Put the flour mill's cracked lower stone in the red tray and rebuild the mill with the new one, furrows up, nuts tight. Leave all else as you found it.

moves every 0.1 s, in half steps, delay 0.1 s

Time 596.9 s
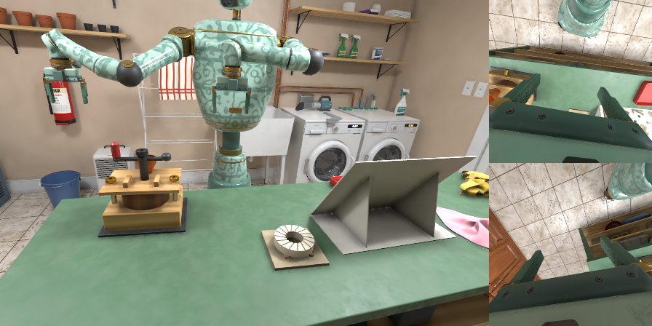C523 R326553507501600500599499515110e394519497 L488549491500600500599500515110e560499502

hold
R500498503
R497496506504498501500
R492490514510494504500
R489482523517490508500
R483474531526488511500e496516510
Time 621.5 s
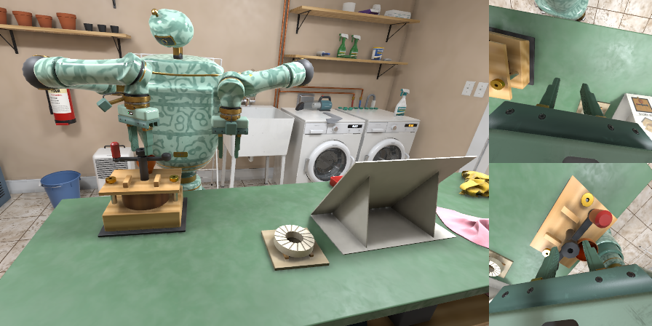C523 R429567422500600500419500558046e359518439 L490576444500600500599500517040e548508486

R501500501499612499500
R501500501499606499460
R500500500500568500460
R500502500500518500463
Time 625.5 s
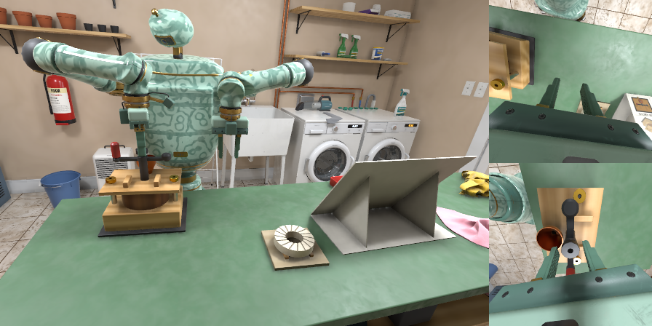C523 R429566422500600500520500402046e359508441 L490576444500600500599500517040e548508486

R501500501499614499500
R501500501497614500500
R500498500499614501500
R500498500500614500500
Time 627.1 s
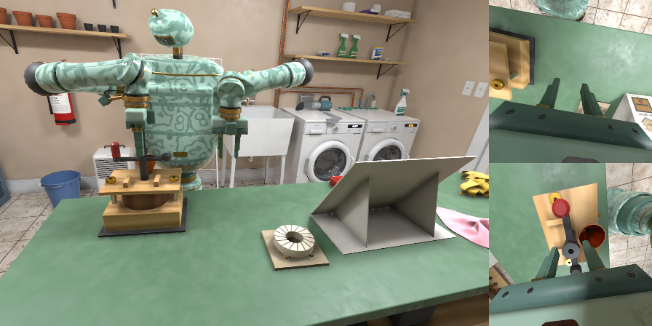C523 R429567422500600500486500599034e359522438 L490576444500600500599500517040e548508486

R500502500500458500500
R500502500500412500500
R500502500501390501500
R500502500501384501500
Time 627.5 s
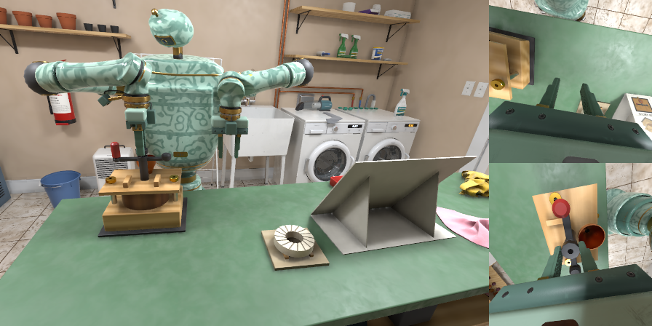C523 R429567422500600500457500590032e359519438 L490576444500600500599500517040e548508486

R500502500501384501500
R499502501501386501500
R499502501501386501500
R499502501500386503500
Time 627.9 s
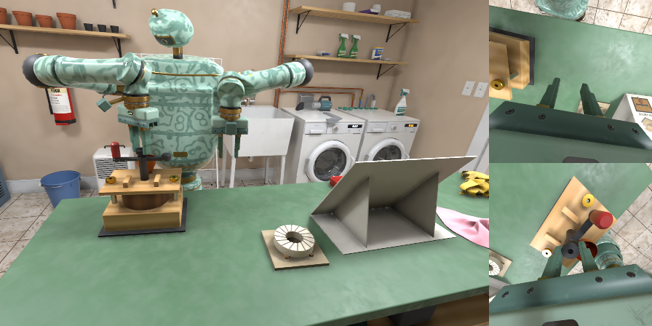C523 R429567422501600500408501538032e359516439 L490576444500600500599500517040e548508486

R499502501500386503500
R499502501501386501500
R499502501500386503500
R499502501500386503500
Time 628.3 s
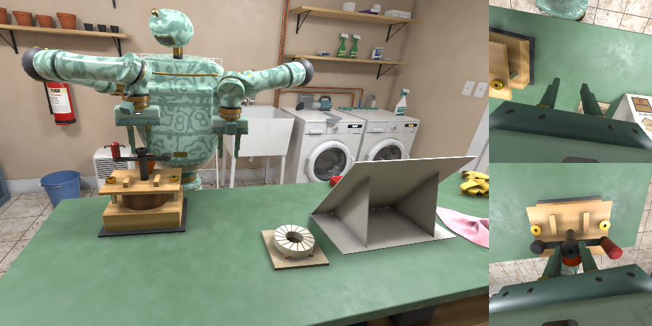C523 R429567422501600500410501457032e359512440 L490576444500600500599500517040e548508486

R499502501501388501500
R497502500501388501500
R497502500500386500500
R497502500500386500500
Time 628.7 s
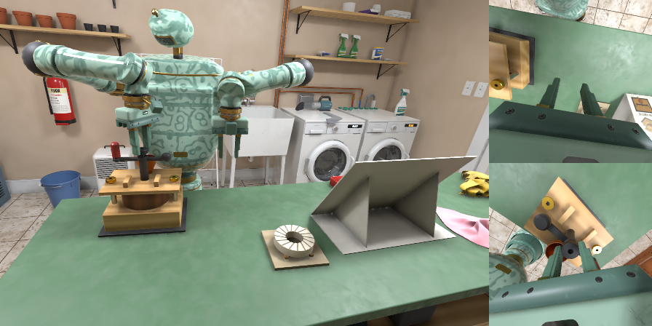C523 R429566422500600500470500405032e359508441 L490576444500600500599500517040e548508486

R497502500501386501500
R497502500501386501500
R497502500501386501500
R497502500500386503500
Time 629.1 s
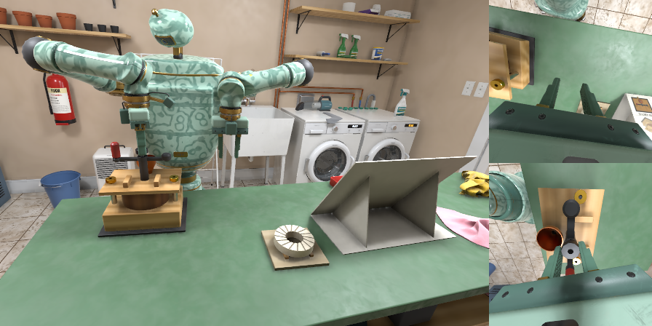C523 R429566422501600500550499414031e359506441 L490576444500600500599500517040e548508486

R497502500500386503500
R497502500501394501500
R499502499501432501500
hold
